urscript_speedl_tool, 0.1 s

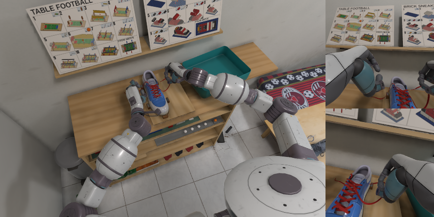R 24 921 811, -47 87 13, -25 -28 93, 0, tips 24 49 134, 28 65 136, 9 56 79. L -120 861 685, 15 55 82, 60 61 -52, 1, tips 24 -42 133, 27 -74 135, 8 -54 93. Base. Camera 1826, 0 84 54, 100 0 0

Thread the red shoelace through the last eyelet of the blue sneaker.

speedl(in_tool([0.012, -0.015, 0.010, 0.06, 0.52, 0.27]), a=5) # right
rq_move(255) # right
set_thumb([0.000, 0.000, 0.000]) # right
set_index([0.000, 0.000, 0.000]) # right
set_middle([0.000, 0.000, 0.000]) # right
speedl(in_tool([0.000, 0.000, 0.000, 0.00, 0.00, 0.00]), a=5) # left
rq_move(252) # left
set_thumb([0.000, 0.000, 0.000]) # left
set_index([0.000, 0.000, 0.000]) # left
set_middle([0.000, 0.000, 0.000]) # left
set_base([0.000, 0.000, 0.00])
